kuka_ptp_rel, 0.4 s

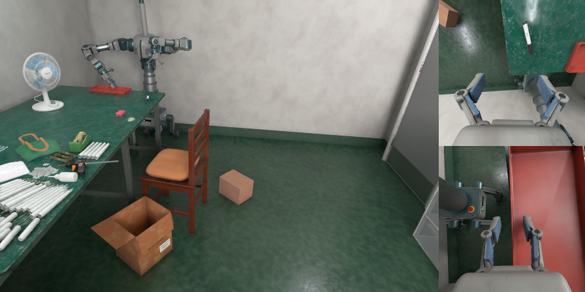R joints 80 63 -95 115 -77 49 -52, 413 -161 27, -4 59 -80, 100 5 -1, 44. L joints 118 54 -99 95 -77 97 -139, 515 311 249, 0 0 -100, 0 -100 0, 96. Torso joints 270. Base. Camera 2661 1303 777, -87 -17 -47, -21 98 4

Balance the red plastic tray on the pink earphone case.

R: PTP_REL {A1 -0.07, A2 -0.01, A3 0.02, A4 -0.07, A5 0.09, A6 0.05, A7 -0.06}
R: GRIP(0.0)
